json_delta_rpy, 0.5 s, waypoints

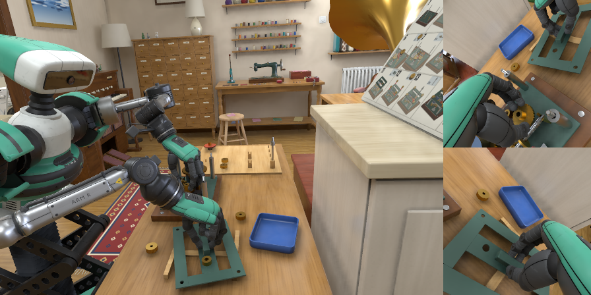R 597 -260 34, 3 1 -100, 96 26 3, 8, tips 15 33 124, 24 56 126, 7 56 125, -11 43 56, -22 42 51. L 519 -57 73, -1 -1 -100, -93 35 0, 25, tips 15 -27 124, 24 -67 125, 7 -67 125, -10 -40 66, -22 -39 60. Base. Camera 690 -790 435, -8 94 -33, 100 7 -6

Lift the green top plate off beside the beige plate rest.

{"right": {"position": {"x": -0.4, "y": 0.2, "z": -2.4}, "grip": 0.00, "thumb": {"thumb_x": 1.0, "thumb_y": 23.3, "thumb_z": -9.0}, "index": {"index_x": -2.2, "index_y": -13.5, "index_z": -5.8}, "middle": {"middle_x": -1.7, "middle_y": -12.1, "middle_z": -6.4}, "ring": {"ring_x": -0.2, "ring_y": 0.3, "ring_z": -0.2}, "little": {"little_x": 0.5, "little_y": -0.5, "little_z": 0.4}}, "left": {"position": {"x": -0.4, "y": 0.1, "z": 0.2}, "thumb": {"thumb_x": 0.1, "thumb_y": -0.4, "thumb_z": 0.1}, "index": {"index_x": -0.5, "index_y": 0.8, "index_z": -0.5}, "middle": {"middle_x": 0.0, "middle_y": -0.1, "middle_z": 0.0}, "ring": {"ring_x": -0.4, "ring_y": 0.0, "ring_z": 0.2}, "little": {"little_x": 0.4, "little_y": -0.1, "little_z": -0.4}}}
